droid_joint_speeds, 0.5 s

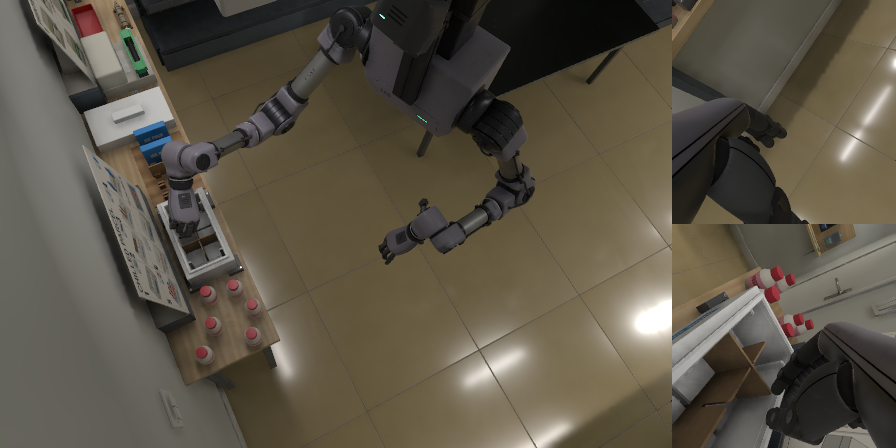R joints 34 14 81 43 -77 -76, 667 -301 991, 45 -12 -89, 36 93 6, 13, tips 15 33 125, 22 61 126, 5 61 125, -11 40 66, -27 38 59. L joints -24 24 128 -150 85 150, 242 204 872, -22 25 -94, -67 66 33, 96, tips 15 12 123, 26 -105 124, 5 -106 125, -16 -106 122, -40 -102 103. Torso joints 527. Base. Camera 855 296 2369, -33 -18 -93, -63 77 7

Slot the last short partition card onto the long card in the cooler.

[-0.08, 0.51, -0.03, 0.49, -0.11, -0.01, 0.87, 0.000, 0.000, 0.000, 0.000, 0.000, 0.000, 0.000, 0.000, 0.000, 0.000, 0.000, 0.000, 0.000, 0.000, 0.000, 0.00, 0.00, 0.00, 0.00, 0.00, 0.00, 0.00, 0.000, 0.000, 0.000, 0.000, 0.000, 0.000, 0.000, 0.000, 0.000, 0.000, 0.000, 0.000, 0.000, 0.000, 0.000, 0.000, 0.000, 0.000, 0.000]
